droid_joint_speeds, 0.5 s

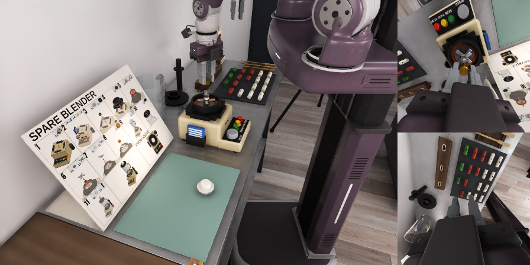R joints 62 15 19 117 0 29 21, 212 -473 313, 0 0 -100, -99 -12 0, 22. L joints -41 14 59 76 0 32 167, 341 -55 220, -1 0 -100, 81 59 0, 23. Torso joints 827. Base. Camera 348 817 632, 2 -81 -58, -100 -2 -1

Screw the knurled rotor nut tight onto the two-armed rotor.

[0.00, 0.00, 0.00, 0.00, 0.00, 0.00, 0.00, 0.76, 0.00, 0.11, 0.03, -0.05, 0.00, -0.09, -0.01, 1.00, 0.000, 0.000, 0.000, 0.000]
